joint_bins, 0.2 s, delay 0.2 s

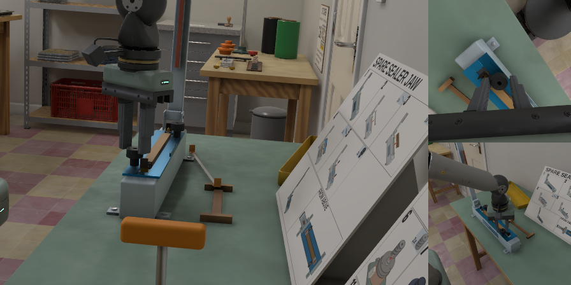R joints 2 5 -9 115 1 60 112, 436 -72 102, 0 0 -100, -84 55 0, 31. Torso joints 369. Base. Camera 624 -1091 360, -6 97 -23, 99 8 7

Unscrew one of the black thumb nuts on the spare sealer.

128 128 128 128 128 128 133 1 128 128 128 128
